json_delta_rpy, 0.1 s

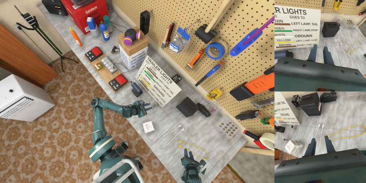R 471 -194 241, 55 38 -74, 37 -91 -19, 30. L 474 221 299, 76 -24 -60, -32 -95 -2, 22. Base. Camera 263 119 1274, 21 24 -95, 76 -65 0

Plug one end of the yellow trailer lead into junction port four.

{"right": {"position": {"x": -3.5, "y": -3.2, "z": -11.5}, "rotation": {"roll": 1.9, "pitch": 5.6, "yaw": -0.2}}}
